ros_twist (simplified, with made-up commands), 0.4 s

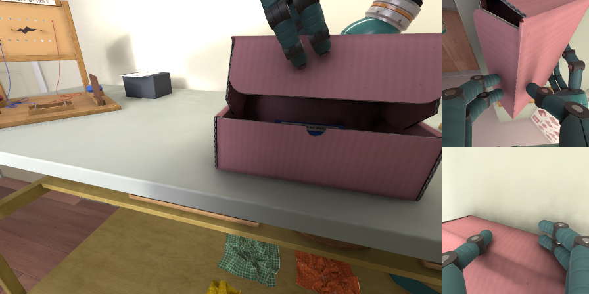R 591 -35 833, 0 42 -91, 16 -90 -42, 64, tips 0 -41 146, 12 40 147, -12 40 147. L 457 11 941, 15 -50 -85, 98 0 18, 32, tips 0 23 144, 12 -29 146, -12 -24 146. Base. Head 17 25. Camera 182 27 936, 86 26 -43, 29 -96 0

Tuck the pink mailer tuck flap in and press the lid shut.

right_twist: {linear: {x: 0.000, y: 0.000, z: 0.000}, angular: {x: 0.00, y: 0.00, z: 0.00}}
right_gripper: {position: 0.064}
right_thumb: {thumb_x: 0.000, thumb_y: 0.000, thumb_z: 0.000}
right_index: {index_x: 0.000, index_y: 0.000, index_z: 0.000}
right_middle: {middle_x: 0.000, middle_y: 0.000, middle_z: 0.000}
left_twist: {linear: {x: 0.014, y: 0.000, z: -0.074}, angular: {x: 0.00, y: 0.03, z: 0.00}}
left_gripper: {position: 0.035}
left_thumb: {thumb_x: 0.000, thumb_y: 0.007, thumb_z: 0.002}
left_index: {index_x: 0.000, index_y: -0.005, index_z: 0.002}
left_middle: {middle_x: 0.000, middle_y: -0.004, middle_z: 0.001}
cmd_vel: {linear: {x: 0.000, y: 0.000}, angular: {z: 0.000}}
head: {pan: 0.00, tilt: 0.00}
